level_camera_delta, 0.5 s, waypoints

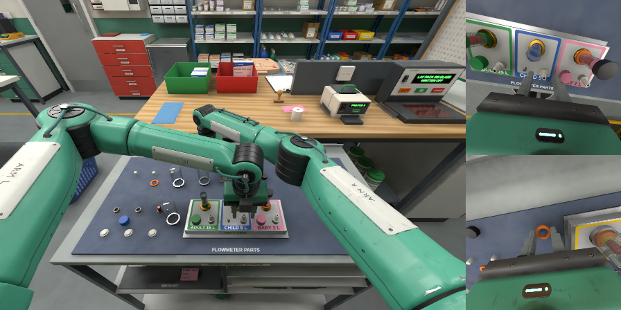R -98 540 582, 0 100 -3, 100 0 -1, 30. L 32 490 295, 0 100 0, 100 0 0, 42. Base. Head 0 41. Camera 576, 0 66 75, 100 0 0

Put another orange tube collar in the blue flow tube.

R530410440500500500491 L410460500501500501500 B500500500
